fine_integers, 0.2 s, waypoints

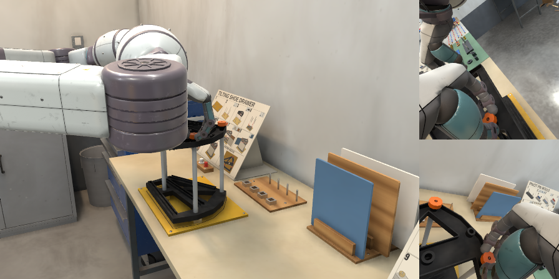R 680 -105 275, -1 1 -100, 80 -60 -1, 14, tips 21 42 152, 34 76 154, 8 75 154. L 647 77 275, 0 0 -100, 9 100 0, 13, tips 23 -42 152, 34 -75 154, 8 -76 153. Base. Camera 330 -981 547, 40 87 -30, 91 -42 -1
67965,-10514,27494,-27944,-14077,-8,1387,2072,4160,15233,3418,7645,15393,819,7529,15370,64668,7724,27509,1374,31375,50,1336,2253,-4203,15221,3368,-7528,15351,813,-7631,15345,0,0,0

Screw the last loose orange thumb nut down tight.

68035,-10460,27693,-29370,-11119,49,89,2072,4060,15233,3418,7546,15393,819,7629,15370,64653,7583,27610,4800,31156,30,37,2253,-4103,15221,3368,-7628,15351,813,-7731,15345,5,-2,1
